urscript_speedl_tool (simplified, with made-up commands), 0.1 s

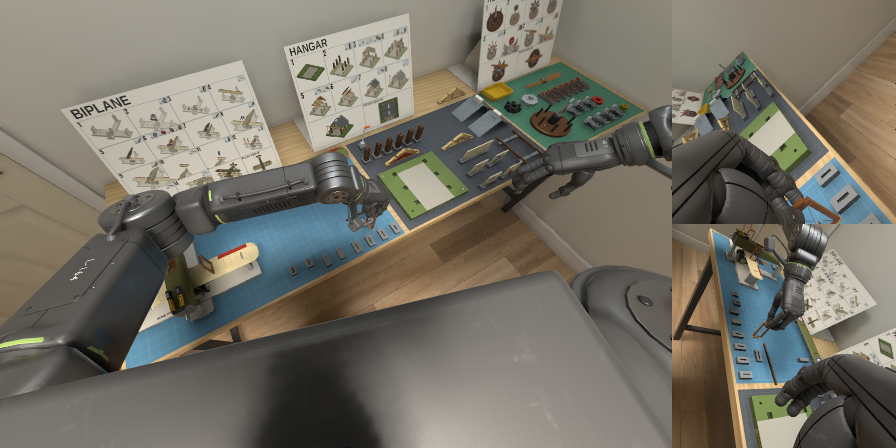R 383 379 274, 0 100 0, -95 0 30, 50, tips 13 8 104, 20 70 105, 5 70 105, -8 34 55, -18 33 50. L 86 501 296, 1 100 1, -89 1 -46, 0, tips 13 -33 104, 19 -46 105, 5 -45 105, -8 -35 47, -18 -35 43. Base. Head -12 62. Camera 1424, 0 88 47, 100 0 0

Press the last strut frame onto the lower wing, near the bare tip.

right: speedl(in_tool([0.000, 0.000, 0.000, 0.00, 0.00, 0.00]), a=5)
right: rq_move(96)
right: set_thumb([0.000, 0.000, 0.000])
right: set_index([0.000, 0.000, 0.000])
right: set_middle([0.000, 0.000, 0.000])
right: set_ring([0.000, 0.000, 0.000])
right: set_little([0.000, 0.000, 0.000])
left: speedl(in_tool([-0.055, 0.258, -0.033, 0.03, 0.00, 0.03]), a=5)
left: rq_move(255)
left: set_thumb([0.000, 0.000, 0.000])
left: set_index([0.000, 0.000, 0.000])
left: set_middle([0.000, 0.000, 0.000])
left: set_ring([0.000, 0.000, 0.000])
left: set_little([0.000, 0.000, 0.000])
set_base([0.000, 0.000, 0.00])
set_head([0.00, 0.00])
